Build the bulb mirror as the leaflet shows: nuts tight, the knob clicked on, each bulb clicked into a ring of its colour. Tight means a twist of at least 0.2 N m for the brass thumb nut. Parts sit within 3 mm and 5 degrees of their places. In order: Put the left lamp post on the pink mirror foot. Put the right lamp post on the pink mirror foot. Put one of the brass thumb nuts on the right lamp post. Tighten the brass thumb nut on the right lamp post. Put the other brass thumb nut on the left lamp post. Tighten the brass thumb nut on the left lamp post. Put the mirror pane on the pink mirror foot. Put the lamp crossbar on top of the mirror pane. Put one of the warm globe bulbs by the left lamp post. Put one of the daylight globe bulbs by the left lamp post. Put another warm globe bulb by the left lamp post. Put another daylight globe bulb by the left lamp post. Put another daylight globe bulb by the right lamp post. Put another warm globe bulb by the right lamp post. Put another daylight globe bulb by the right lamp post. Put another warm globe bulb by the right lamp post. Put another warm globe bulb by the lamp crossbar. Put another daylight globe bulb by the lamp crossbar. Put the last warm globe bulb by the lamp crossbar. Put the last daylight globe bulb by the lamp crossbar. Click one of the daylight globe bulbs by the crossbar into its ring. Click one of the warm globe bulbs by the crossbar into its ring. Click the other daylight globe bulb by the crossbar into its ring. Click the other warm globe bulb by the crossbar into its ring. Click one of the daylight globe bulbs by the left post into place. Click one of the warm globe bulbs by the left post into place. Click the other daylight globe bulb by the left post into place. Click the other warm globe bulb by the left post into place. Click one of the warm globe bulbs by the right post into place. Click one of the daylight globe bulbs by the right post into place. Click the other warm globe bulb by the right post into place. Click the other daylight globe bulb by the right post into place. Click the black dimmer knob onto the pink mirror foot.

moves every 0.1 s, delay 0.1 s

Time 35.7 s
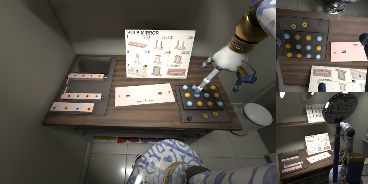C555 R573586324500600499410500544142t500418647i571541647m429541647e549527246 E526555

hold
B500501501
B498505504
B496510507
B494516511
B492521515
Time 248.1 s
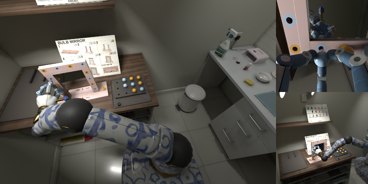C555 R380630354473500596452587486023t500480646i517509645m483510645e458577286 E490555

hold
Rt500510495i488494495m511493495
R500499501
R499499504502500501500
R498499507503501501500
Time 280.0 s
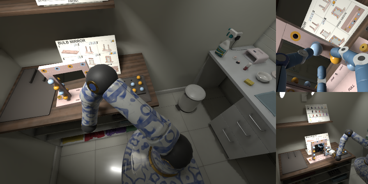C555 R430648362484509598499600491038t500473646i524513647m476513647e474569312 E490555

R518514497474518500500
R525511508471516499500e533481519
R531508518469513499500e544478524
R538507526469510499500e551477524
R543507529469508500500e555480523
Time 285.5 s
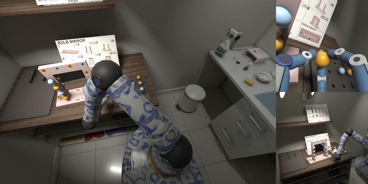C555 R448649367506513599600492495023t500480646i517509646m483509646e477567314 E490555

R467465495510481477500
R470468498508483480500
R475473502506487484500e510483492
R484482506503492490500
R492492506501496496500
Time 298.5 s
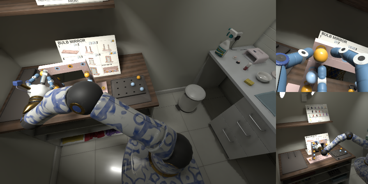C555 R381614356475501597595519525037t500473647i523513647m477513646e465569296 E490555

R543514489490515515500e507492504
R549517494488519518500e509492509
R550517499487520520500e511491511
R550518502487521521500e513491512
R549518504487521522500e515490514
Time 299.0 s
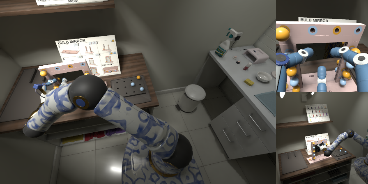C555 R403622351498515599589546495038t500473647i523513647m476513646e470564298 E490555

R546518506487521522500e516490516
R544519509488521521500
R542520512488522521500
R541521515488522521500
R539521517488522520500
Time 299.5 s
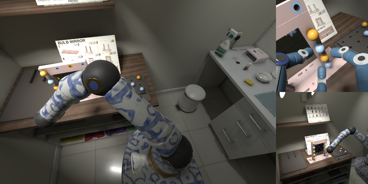C555 R428633355522540589555570455038t500473647i523513647m476513646e479558306 E490555

R538521519488521520500
R537522520488522520500
R537523521488522519500
R536522523488522519500e533497523
R537522524488522519500e536498524
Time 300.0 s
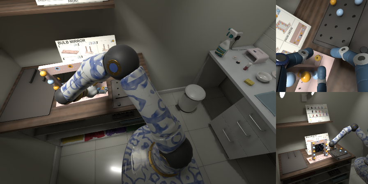C555 R448645364533567566505569428038t500473647i523513647m476513646e492554316 E490555

R538521525488522518500
R538520525488522518500
R539519527487522519500
R539517527487522518500
R540515528487522518500
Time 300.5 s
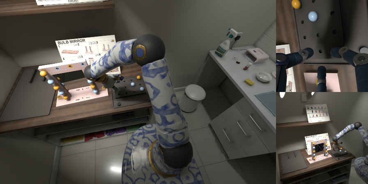C555 R468657376527589535453545424038t500473647i523513647m476513646e512554327 E490555

R540513529487521517500
R539511528487520516500
R535510525488519514500
R526507519491515511500
R518505513494510507500
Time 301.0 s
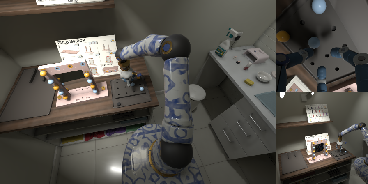C555 R488665389506600506418509443038t500473647i523513647m476513646e534561337 E490555

R509502506
R502501502499501501500
hold
R500500500
R500500500e503502501
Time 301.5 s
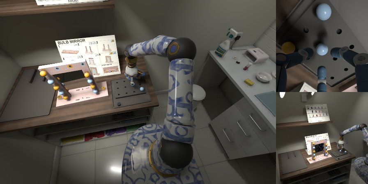C555 R492666393500600500413500451038t500473647i523513647m476513646e540564339 E490555

R500507500
R500515499
R500519499
R500519500t500503500i498499500m502499500
R500515500t500505500i496498500m504498500
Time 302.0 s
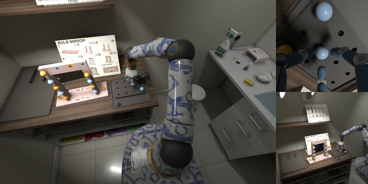C555 R492671393500600500413500451038t500473647i523513647m476513646e540567341 E490555

R500510500t500505500
R501505500t500505500i496498500m504498500
Rt500505500i496497500m504498500
R500500500t500505500i496497500m504498500
Rt500501500i496497500m502499500
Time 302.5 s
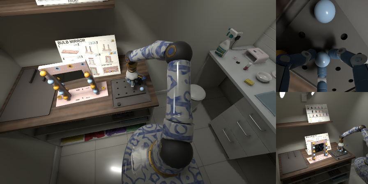C555 R492676393500600500413500451027t500480647i519511647m481511646e539570343 E490555

Rt500503498i496498498m504498498
Rt500507496i491495495m509495495
R500499500t500512495i487493493m514492493
R500495500t500511495i487493493
R500490499
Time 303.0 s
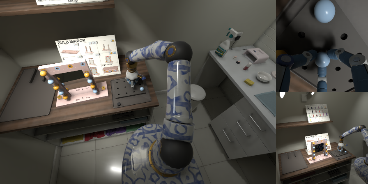C555 R492676393500600500413500451023t500481646i517510646m482510646e539569342 E490555

R498480496502498499500
R495469492503495497500
R490459484506489494500
R484454477509483492500
R480452471513480489500
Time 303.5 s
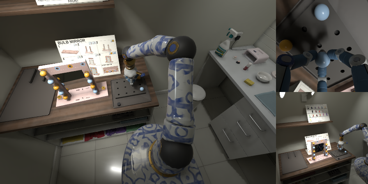C555 R490663389504600505417506444022t500482646i517510646m483510646e537560336 E490555

R478453468514479488500e482461459
R476454468515478487500e482466458
R476457470516478487500
R474459471517478487500
R472460472517479486500
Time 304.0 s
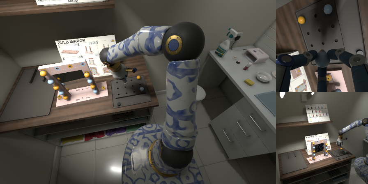C555 R479639375517592536449539423022t500482646i517510646m483510646e528540314 E490555

R469464475517480486500
R466467478518481486500
R462471480518481487500
R459475481518481486500
R454479483518481486500
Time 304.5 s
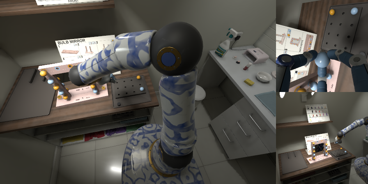C555 R462619363517570570492572431022t500482646i517510646m483510646e518534300 E490555

R449483486519482486500i487493493m512491494
R446488488520482485500e460520515
R443493490520483485500
R441499494520483485500
R440504496520483485500
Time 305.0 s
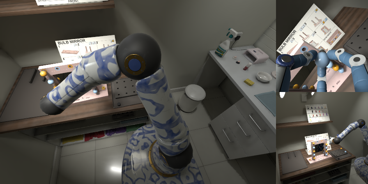C555 R434610356505538592532587463022t500482646i516510646m482510646e500542304 E490555

R440509499521482485500
R442512502520483486500e461535503
R450512505516485489500e470531503
R461511509512488491500e479525503
R477507510508492494500
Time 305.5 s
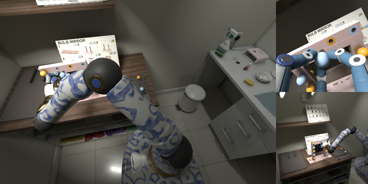C555 R403612356482506598559581505022t500482646i516510646m482510646e478559305 E490555

R489505509504496497500
R497503507t500510496i488492494m514493493
hold
hold
hold
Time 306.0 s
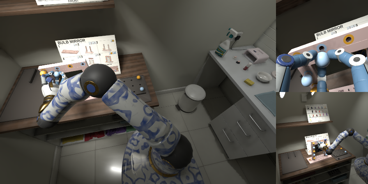C555 R396614359475500597562577516022t500482646i517510646m482510646e475563306 E490555

hold
hold
R499498504501499500500
R498498508
R497498510501499500500
R498499509m512492494
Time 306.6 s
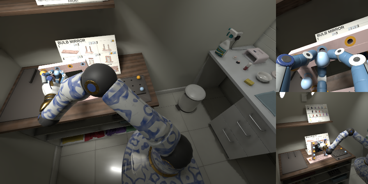C555 R395614361474499597562576517022t500482646i517510646m483510646e475563307 E490555

R498499508
R499500506
R499500503
R500500501
hold
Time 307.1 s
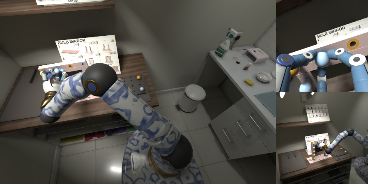C555 R394614364474499597562576518022t500482646i517510646m482510646e475564308 E490555

hold
Rt500505498i494496497m506496497
Rt500501500i499500500m501500500
Rt500499500i501500500m499501500
Rt500498500i501501500m499501500
Rt500498500i502501500m498501500
Rt500497500i502501500m498501500
Rt500494500i505503500m495503500
Ri504502500m497502500
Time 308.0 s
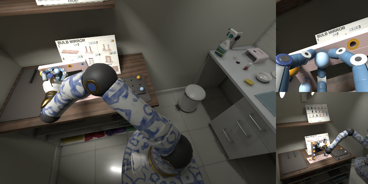C555 R394614364474499597562576518028t500478647i519511646m480511646e475564308 E490555

Ri503502500
hold
R501499497
R502499493
R505503487499502501500
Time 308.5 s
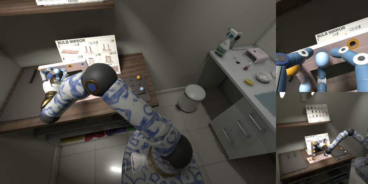C555 R395614363474499596562576518037t500473647i523513646m477513646e475564307 E490555

R511508482497505501500
R519516480492509502500
R527525482487513503500e498504502
R533532488483517504500e500506508
R538535495479519504500e505503512
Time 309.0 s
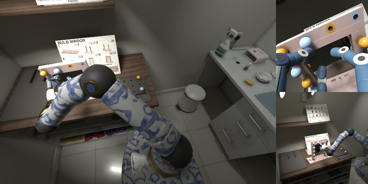C555 R404622354488512599560580498037t500473647i523513646m477513646e474564306 E490555

R543534501476519504500e514497518
R547532508474517505500e525492524
R549528517474515505500e535488527
R551524525473514505500e544485529
R552519532473512505500e550485529
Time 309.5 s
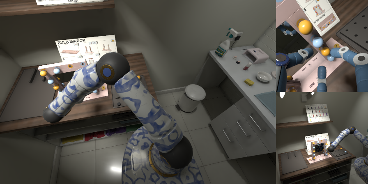C555 R429640358513552584546572448037t500473647i523513646m477513646e484561316 E490555

R552516537475510505500e554488528
R550515540476508505500e554494526
R549514542477507505500e552500524
R548514544479506505500e549507523
R548515545480505505500e547514523
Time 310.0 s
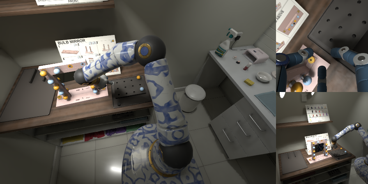C555 R455650377518584551529545415037t500473647i523513646m477513646e511557330 E490555

R547515545481504505500e544519523
R548516544482503505500e541525522
R550517541483501506500e540529521
R552518538484499506500e539531518
R553517533486498506500e536531514
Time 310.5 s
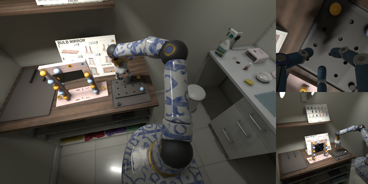C555 R481659399511598518521516404037t500473647i523513646m477513646e535568342 E490555

R551516527488497506500
R544513520491497506500
R532508513494498504500
R519504507497498502500
R507502502
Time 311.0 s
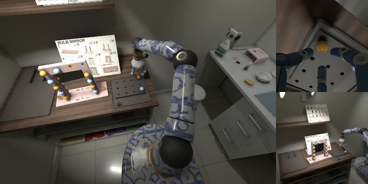C555 R503665410500600500525500403037t500473647i523513646m477513646e550581347 E490555

R501500500500500500500
hold
hold
R500507500
R499515500
R498520500
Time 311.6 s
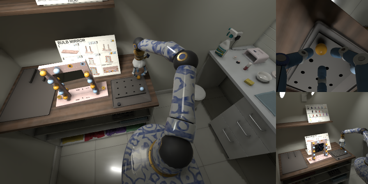C555 R504667410500600500525500403037t500473647i523513646m477513646e551582347 E490555

R498520500t500503500i498499500m502499500
R500515500t500505500i496498500m504498500
R500510500t500505500
R500506500t500505500i496498500m504498500
Rt500505500i496498500m504498500
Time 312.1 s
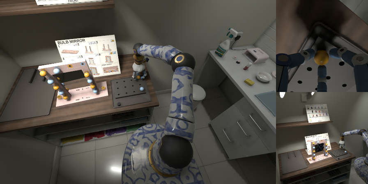C555 R503675410500600500525500403030t500477647i521512646m480512646e550587348 E490555

Rt500505500i496498500m504498500
Rt500501500i499499500m500499500
Rt500505497i494496497m505497497
Rt500509495i489493494m511494494
R500499500t500512495i486492493m514492493
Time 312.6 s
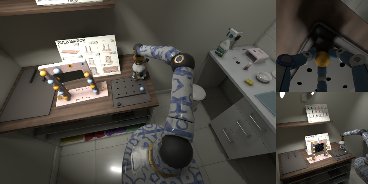C555 R503676410500600500525500403026t500480647i518511647m482511647e550587349 E490555

R500495500t500511495i487492493
R499489499
R494481497503499498500e500487496
R485474493507497496500e497478493
R472469487513494494500
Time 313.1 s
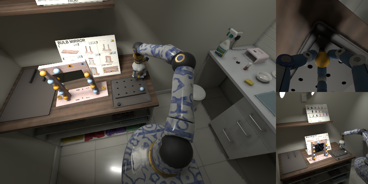C555 R502672409501600502526501403023t500481646i517510646m483510646e550584348 E490555

R460468480518492491500
R452468475522490488500
R451468472524489487500
R452466468525488487500e456463475
R455465465524487486500e458471474
